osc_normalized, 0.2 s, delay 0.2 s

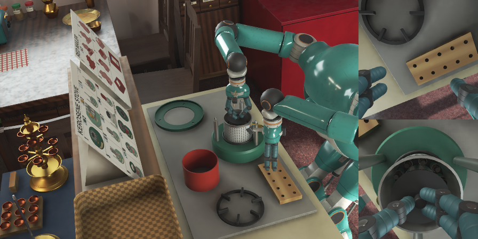R 443 -68 177, 1 0 -100, 90 -45 1, 6, tips 0 -13 146, 12 10 146, -12 11 147. L 437 236 204, -2 0 -100, -50 -87 1, 80, tips 0 49 145, 12 -48 147, -12 -47 147. Base. Camera 929 1283 1245, -15 -79 -60, -96 26 -11

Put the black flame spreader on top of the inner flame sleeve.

[0.000, 0.000, 0.073, 0.000, 0.000, 0.000, 0.73, 0.000, -0.022, 0.001, 0.000, 0.022, -0.002, 0.000, 0.024, 0.001, 0.000, 0.000, 0.009, 0.000, 0.000, 0.000, -0.27, 0.000, 0.000, 0.000, 0.000, 0.000, 0.000, 0.000, 0.000, 0.000, 0.000, 0.000, 0.000]
